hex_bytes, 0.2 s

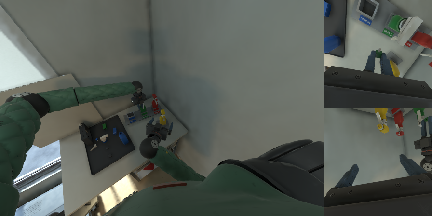R 2 554 370, 28 36 89, -95 0 30, 110. L -180 680 605, -1 100 -1, 78 1 63, 15. Base. Camera 902, 0 75 66, 100 0 0

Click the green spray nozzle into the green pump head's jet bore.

8007FC8038008008000008479198427FF817A01EA2800800800
